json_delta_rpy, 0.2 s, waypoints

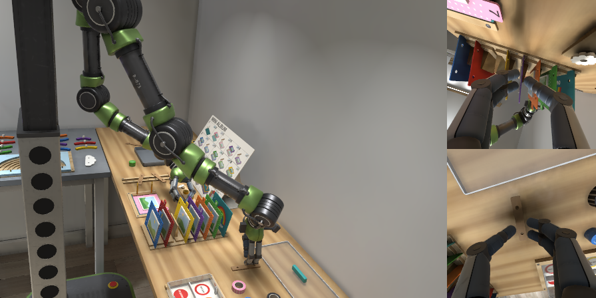R 474 -479 846, 0 0 -100, -16 -99 0, 18, tips 0 -18 146, 12 17 147, -12 17 147. L 367 -134 866, -14 -84 -53, 97 -2 -23, 7, tips 0 13 146, 12 -11 146, -12 -11 146. Base. Camera -90 -1306 1629, 42 82 -39, 91 -40 12

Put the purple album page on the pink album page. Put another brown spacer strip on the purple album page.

{"right": {"position": {"x": 0.1, "y": 0.6, "z": -2.6}, "rotation": {"roll": 0.0, "pitch": 0.0, "yaw": 0.5}, "thumb": {"thumb_x": 0.0, "thumb_y": -0.1, "thumb_z": 0.0}, "index": {"index_x": 0.0, "index_y": 0.1, "index_z": 0.0}, "middle": {"middle_x": 0.0, "middle_y": 0.1, "middle_z": 0.0}}, "left": {"position": {"x": -0.1, "y": -3.9, "z": -1.4}, "rotation": {"roll": -0.1, "pitch": 0.1, "yaw": 0.1}, "thumb": {"thumb_x": 0.0, "thumb_y": -0.1, "thumb_z": 0.0}, "index": {"index_x": 0.0, "index_y": -0.2, "index_z": 0.1}, "middle": {"middle_x": 0.0, "middle_y": -0.1, "middle_z": 0.0}}}
